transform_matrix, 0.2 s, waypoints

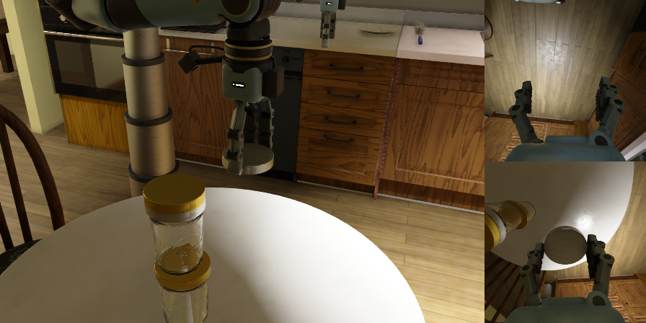R 434 -609 212, 0 0 -100, 17 99 0, 73. L 501 241 187, 0 0 -100, 0 100 0, 104. Camera 560 -1206 527, -19 86 -47, 98 22 1
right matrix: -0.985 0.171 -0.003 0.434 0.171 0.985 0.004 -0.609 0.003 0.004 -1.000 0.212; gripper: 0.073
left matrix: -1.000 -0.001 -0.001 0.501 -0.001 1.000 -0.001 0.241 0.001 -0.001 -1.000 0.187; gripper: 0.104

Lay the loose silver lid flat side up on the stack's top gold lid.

right matrix: -0.985 0.172 -0.010 0.420 0.172 0.985 -0.005 -0.648 0.009 -0.007 -1.000 0.246; gripper: 0.068
left matrix: -1.000 -0.001 -0.001 0.501 -0.001 1.000 0.000 0.241 0.001 0.000 -1.000 0.187
